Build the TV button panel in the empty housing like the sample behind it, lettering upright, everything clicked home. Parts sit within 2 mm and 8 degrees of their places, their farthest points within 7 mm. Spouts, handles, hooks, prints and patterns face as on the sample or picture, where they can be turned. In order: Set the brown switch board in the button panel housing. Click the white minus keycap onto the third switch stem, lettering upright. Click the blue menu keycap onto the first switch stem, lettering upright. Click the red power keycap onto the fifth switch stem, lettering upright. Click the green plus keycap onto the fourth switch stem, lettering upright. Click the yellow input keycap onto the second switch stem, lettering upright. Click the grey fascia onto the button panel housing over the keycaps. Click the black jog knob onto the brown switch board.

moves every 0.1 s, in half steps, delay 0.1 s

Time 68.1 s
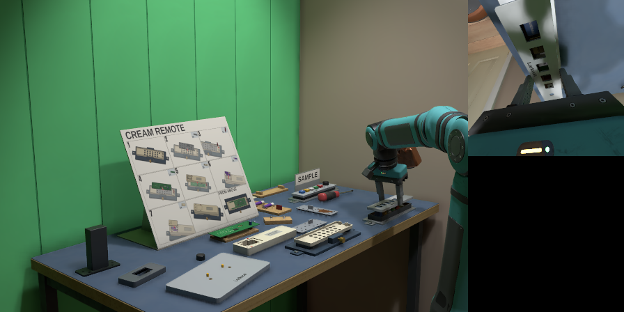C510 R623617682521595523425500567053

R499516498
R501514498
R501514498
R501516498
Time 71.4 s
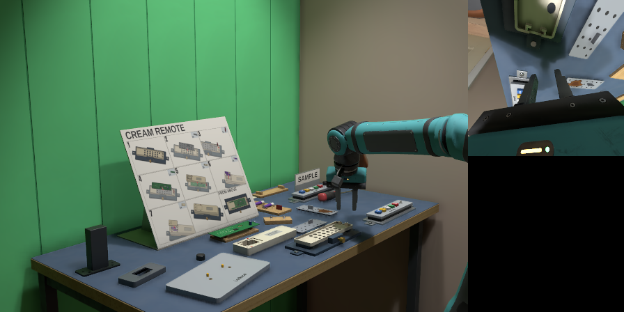C510 R578615653507595531402501520035

R383498423499460502500
R382498421498460501500
R382498421498460501500
R382498421498460501500
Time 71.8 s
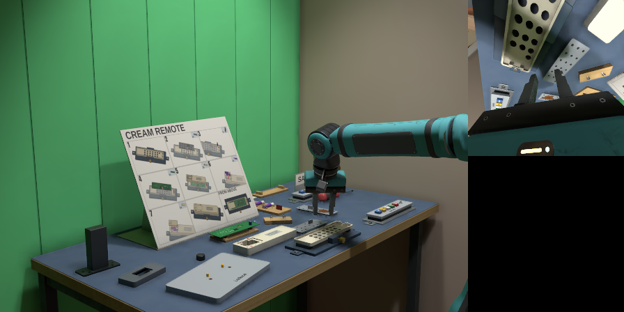C510 R558615640500595532400501498035

R382500421499460502500
R382500421499460502500
R382500421499460502500
R383498423499460502500
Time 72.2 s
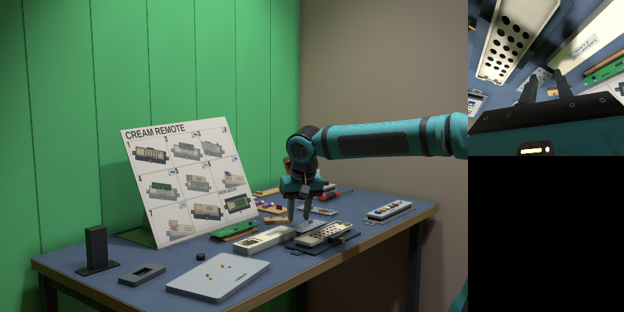C510 R541615629494595531402501478035

R383498423499460502500
R382498421498460501500
R382500421498460501500
R380498421498460501500
